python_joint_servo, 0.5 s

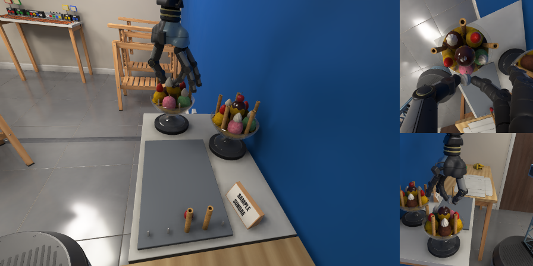R joints -20 36 -7 99 4 45 53, 727 173 227, 1 -1 -100, 74 -67 2, 21, tips 0 -24 175, 30 98 175, 0 20 178, -30 95 176. Torso joints 561. Camera 508 -415 462, 44 68 -59, 88 -46 12
arm.servo_j([-0.348, 0.636, -0.119, 1.720, 0.077, 0.783, 0.928])
arm.gripper.move(0.021)
arm.move_thumb(0.000, -0.024, 0.175)
arm.move_index(0.030, 0.098, 0.175)
arm.move_middle(0.000, 0.020, 0.178)
arm.move_ring(-0.030, 0.095, 0.176)
torso.move(0.561)

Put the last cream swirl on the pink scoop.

arm.servo_j([-0.342, 0.671, -0.115, 1.730, 0.082, 0.737, 0.922])
arm.gripper.move(0.007)
arm.move_thumb(0.000, -0.016, 0.172)
arm.move_middle(0.000, 0.006, 0.172)
